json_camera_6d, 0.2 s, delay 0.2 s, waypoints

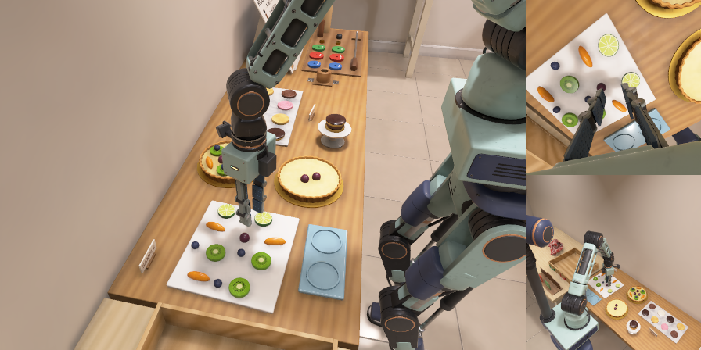R -24 76 833, 1 75 66, 56 -55 62, 34. Base. Camera 678, 1 -76 -65
{"arm": {"position": [-0.024, 0.076, 0.833], "rotation": [-0.829, -0.363, 0.425, 0.559, -0.549, 0.622], "gripper": 0.034}, "base": [0.000, 0.000, 0.000]}

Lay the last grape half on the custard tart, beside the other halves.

{"arm": {"position": [-0.041, 0.102, 0.827], "rotation": [-0.743, -0.439, 0.505, 0.669, -0.484, 0.564], "gripper": 0.034}, "base": [0.000, 0.000, 0.001]}
